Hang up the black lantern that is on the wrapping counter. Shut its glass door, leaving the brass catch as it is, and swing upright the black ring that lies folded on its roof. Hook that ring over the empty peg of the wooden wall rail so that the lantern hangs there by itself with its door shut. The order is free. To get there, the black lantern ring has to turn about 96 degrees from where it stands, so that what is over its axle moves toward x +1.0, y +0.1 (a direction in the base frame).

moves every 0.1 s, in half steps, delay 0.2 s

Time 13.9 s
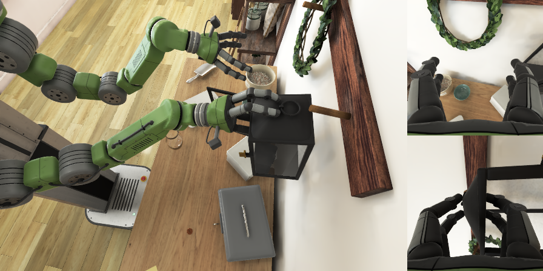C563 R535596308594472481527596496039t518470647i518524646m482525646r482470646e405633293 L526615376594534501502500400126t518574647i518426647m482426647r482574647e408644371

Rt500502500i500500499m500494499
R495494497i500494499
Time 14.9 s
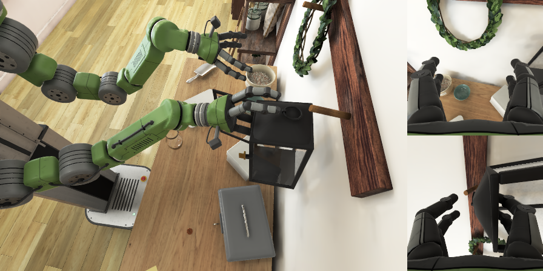C563 R535596308594473481527596496062t518462647i518540647m482544647r482461647e405633293 L526615376594534501502500400126t518574647i518426647m482426647r482574647e408644371

Ri500488498
Ri500492499m500492499
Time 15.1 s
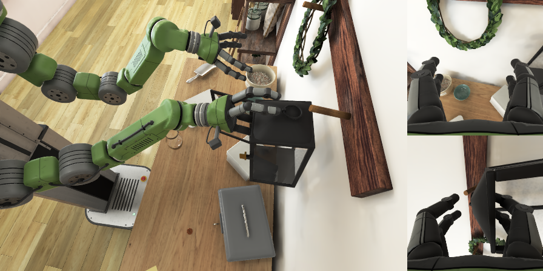C563 R535596308594473481527596496056t518464647i518536647m482540647r482463647e405633293 L526615376594534501502500400126t518574647i518426647m482426647r482574647e408644371

R495494497498500499500
hold
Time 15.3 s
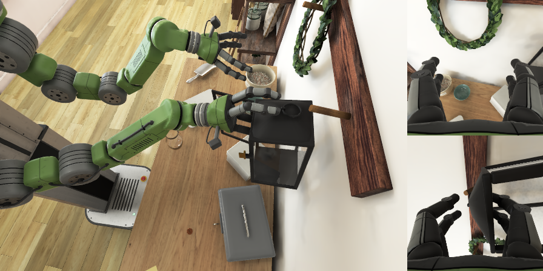C563 R535596308594473481527596496051t518464647i518531647m482537647r482463647e405633293 L526615376594534501502500400126t518574647i518426647m482426647r482574647e408644371

Ri500512500
Ri500514501m500493499
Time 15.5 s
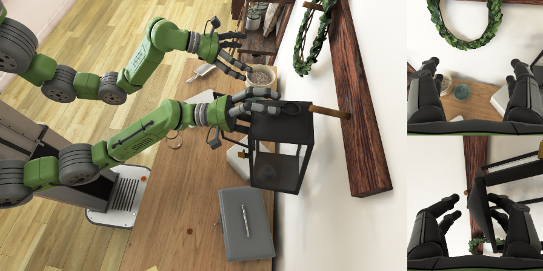C563 R535596308594472481527596495049t518464647i518529646m482537647r482463647e405633293 L526615376594534501502500400126t518574647i518426647m482426647r482574647e408644371

Ri500515500
R495496497i500505500m500491499
